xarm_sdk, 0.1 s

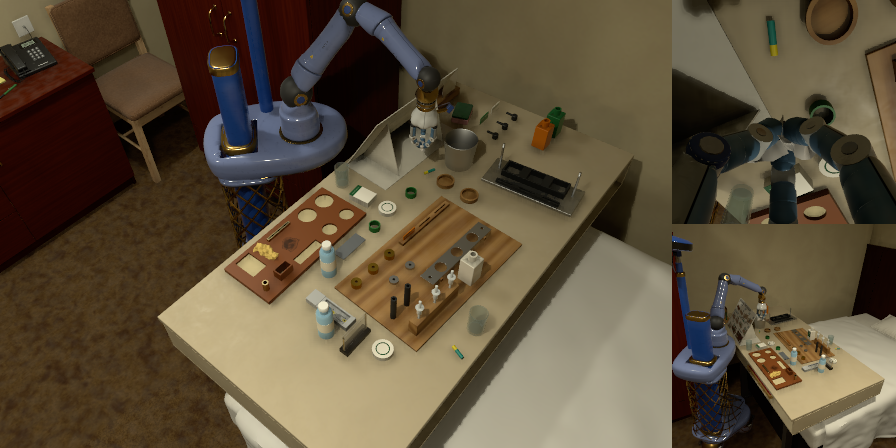R 457 -218 1034, -1 1 -100, -26 -97 0, 1, tips 0 -9 148, 7 3 148, -7 3 148. Base. Camera 72 -1705 2332, 4 67 -74, 99 -11 -5
arm.set_servo_cartesian([457.1, -218.3, 1033.7, -179.9, 0.8, -14.8])
arm.set_gripper_position(5)
arm.move_thumb(0.0, -9.1, 147.9)
arm.move_index(7.3, 3.3, 148.3)
arm.move_middle(-7.3, 3.3, 148.1)
base.move(0.0, 0.0, 0.0)

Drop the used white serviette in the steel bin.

arm.set_servo_cartesian([510.1, -193.4, 1030.5, -179.5, 0.1, -16.6])
arm.set_gripper_position(190)
arm.move_thumb(0.0, 16.1, 132.0)
arm.move_index(-24.5, -14.2, 123.2)
arm.move_middle(23.6, -13.8, 123.2)
